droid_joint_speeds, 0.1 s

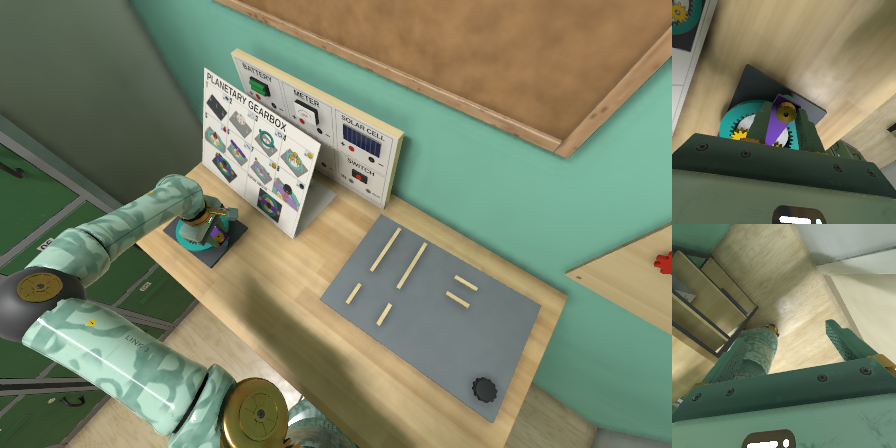R joints 108 66 -71 96 -145 146 152, 505 -404 187, 0 0 -100, 0 -100 0, 110. L joints 61 135 -88 98 137 -69 110, 123 681 60, -1 1 -100, -70 -71 0, 34. Torso joints 209. Camera 275 229 776, 18 41 -89, 88 -46 -4

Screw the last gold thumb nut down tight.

[0.00, 0.00, 0.00, 0.00, 0.00, 0.00, 0.00, 0.00, 0.09, 0.03, -0.05, 0.03, -0.04, 0.08, -0.05, 0.94, 0.000]
